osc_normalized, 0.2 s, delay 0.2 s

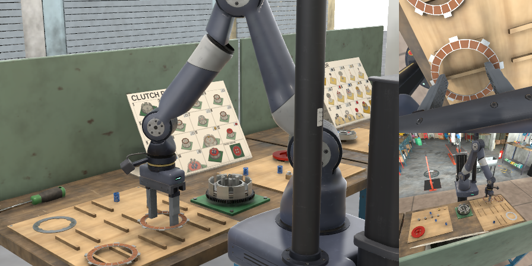R 311 236 922, 0 0 -100, 99 13 0, 65. Base. Camera -747 916 1422, 78 -58 -23, -60 -80 -2

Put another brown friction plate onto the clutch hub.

[0.097, -0.269, 0.055, 0.000, 0.000, 0.000, -0.21, 0.000, 0.000, 0.000]
